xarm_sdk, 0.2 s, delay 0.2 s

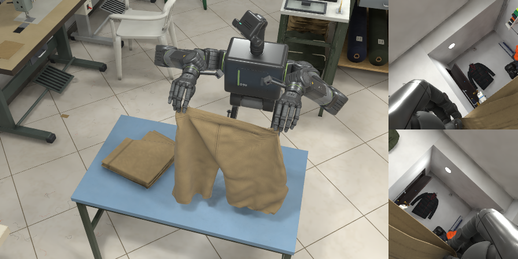R 727 -163 568, 78 -3 -63, 63 5 77, 0, tips 16 39 124, 22 52 126, 3 47 125, -12 47 122, -28 87 110. L 731 171 567, 77 -7 -63, -63 6 -77, 0, tips 18 -49 120, 21 -62 126, 4 -53 124, -12 -51 122, -28 -53 109. Base. Camera 1802 186 1565, -69 -20 -70, -27 96 -1
right.set_servo_cartesian([726.7, -162.7, 568.0, 129.2, 3.5, 90.6])
right.set_gripper_position(0)
right.move_thumb(16.2, 39.5, 123.7)
right.move_index(22.3, 52.2, 126.2)
right.move_middle(2.9, 47.2, 125.4)
right.move_ring(-12.0, 47.2, 121.8)
right.move_little(-27.8, 86.6, 110.0)
left.set_servo_cartesian([730.9, 170.5, 567.1, -129.3, 0.2, -95.5])
left.set_gripper_position(0)
left.move_thumb(18.3, -48.8, 120.5)
left.move_index(20.8, -61.7, 126.3)
left.move_middle(4.1, -53.3, 124.3)
left.move_ring(-12.2, -51.1, 121.6)
left.move_little(-27.9, -52.9, 109.2)
base.move(0.0, 0.0, 0.0)

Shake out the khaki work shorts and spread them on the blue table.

right.set_servo_cartesian([799.6, -164.8, 556.1, 124.8, 3.0, 90.2])
right.move_thumb(22.0, 80.8, 97.4)
right.move_index(18.1, 24.5, 111.3)
right.move_middle(6.0, 33.8, 117.2)
right.move_ring(-12.1, 47.8, 121.9)
right.move_little(-28.0, 87.8, 109.4)
left.set_servo_cartesian([804.0, 171.5, 556.7, -124.9, 0.1, -95.7])
left.set_gripper_position(1)
left.move_thumb(20.9, -79.6, 99.6)
left.move_index(19.6, -32.5, 113.2)
left.move_middle(4.8, -43.8, 118.9)
left.move_little(-27.7, -53.3, 109.2)
base.move(-0.1, 0.0, 0.0)
